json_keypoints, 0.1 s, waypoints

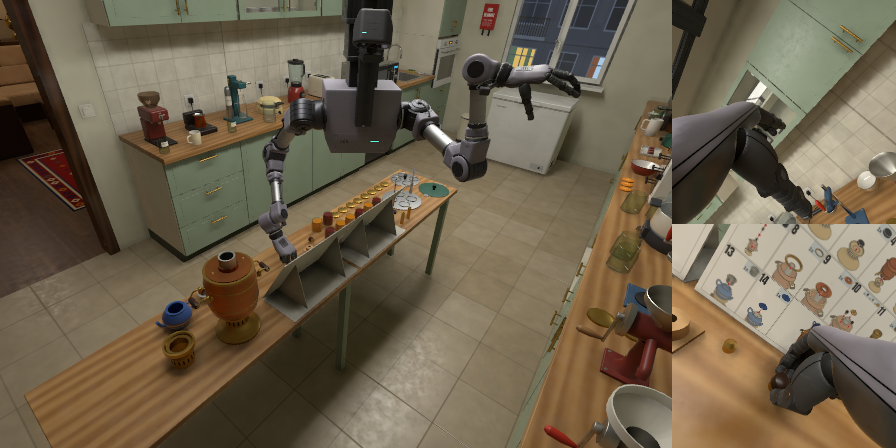R 119 -298 27, 0 0 -100, 71 71 0, 20, tips 15 27 125, 22 63 126, 5 61 125, -11 40 65, -27 38 59. L 511 433 867, 27 67 -69, -50 -51 -69, 96, tips 15 12 123, 26 -105 124, 5 -106 125, -16 -106 122, -40 -102 103. Base. Camera 1431 -247 1117, -83 10 -55, 10 99 4
{"right": {"points": [118.8, -298.6, 146.8, 104.8, -312.0, 26.8, 132.7, -284.1, 26.9], "thumb": [14.8, 27.5, 124.5], "index": [21.8, 62.5, 125.7], "middle": [5.0, 61.4, 125.4], "ring": [-11.3, 40.1, 65.3], "little": [-27.1, 37.6, 58.6]}, "left": {"points": [478.7, 352.6, 950.2, 482.2, 403.0, 826.9, 540.5, 462.6, 907.5], "thumb": [15.0, 12.0, 123.1], "index": [25.9, -105.4, 124.4], "middle": [5.0, -106.2, 125.3], "ring": [-16.1, -106.3, 121.7], "little": [-39.7, -102.0, 103.2]}, "base": [0.0, 0.0, 0.000]}

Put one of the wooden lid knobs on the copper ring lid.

{"right": {"points": [118.6, -298.6, 148.4, 109.9, -306.6, 28.3, 127.2, -289.3, 28.4], "thumb": [15.3, 33.8, 123.2], "index": [21.9, 58.9, 124.8], "middle": [5.0, 60.1, 124.7], "ring": [-11.3, 40.0, 63.8], "little": [-27.0, 37.6, 57.4]}, "left": {"points": [478.7, 352.6, 950.3, 482.2, 403.1, 826.9, 540.6, 462.7, 907.5]}, "base": [0.0, -0.1, 0.000]}
